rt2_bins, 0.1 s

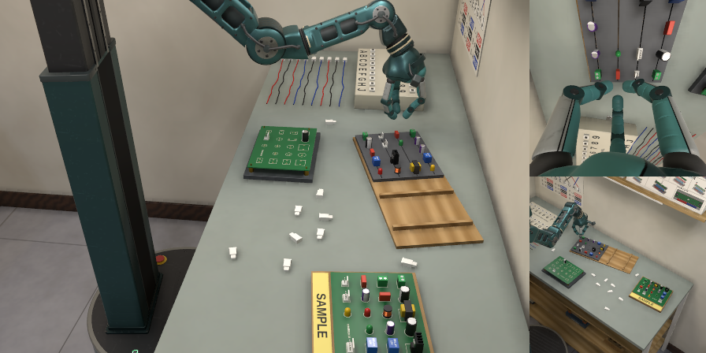R 634 8 85, -1 0 -100, -91 41 1, 18, tips 0 -17 153, 15 9 152, -15 8 152. Base. Camera 357 -1232 715, -4 84 -55, 100 2 -4

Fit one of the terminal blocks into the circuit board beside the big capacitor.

0 136 129 124 129 128 127 224 128 128 128 128 128 128 128 128 128 128 128 128
